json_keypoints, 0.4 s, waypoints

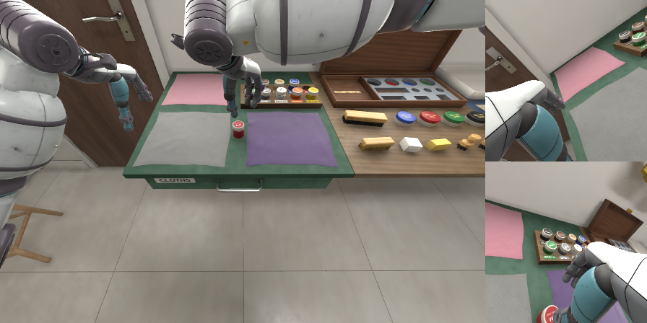R 717 10 899, 0 0 -100, 80 -61 0, 52, tips 22 22 153, 30 95 155, 6 94 154. L 697 321 896, 0 0 -100, -100 0 0, 119, tips 21 13 152, 30 -130 154, 6 -130 154. Base. Camera 252 2 1221, 62 1 -79, 2 -100 0
{"right": {"points": [716.7, 10.4, 1019.3, 688.5, 32.0, 899.1, 745.8, -11.6, 899.4], "thumb": [21.6, 22.1, 153.2], "index": [30.0, 94.6, 155.0], "middle": [5.9, 94.2, 154.3]}, "left": {"points": [697.3, 321.4, 1015.6, 627.7, 321.4, 895.7, 766.7, 321.4, 895.6], "thumb": [21.4, 13.5, 151.9], "index": [30.0, -129.6, 153.6], "middle": [5.8, -130.1, 154.5]}, "base": [0.0, 0.0, 0.000]}

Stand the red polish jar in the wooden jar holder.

{"right": {"points": [702.5, 23.2, 974.9, 673.0, 45.1, 855.1, 730.4, 1.4, 854.7], "thumb": [21.7, 21.8, 153.2], "index": [29.9, 94.7, 155.0], "middle": [6.0, 94.1, 154.3]}, "left": {"points": [697.9, 321.0, 1015.5, 628.3, 321.0, 895.6, 767.3, 321.0, 895.5]}, "base": [-0.1, 0.1, 0.000]}
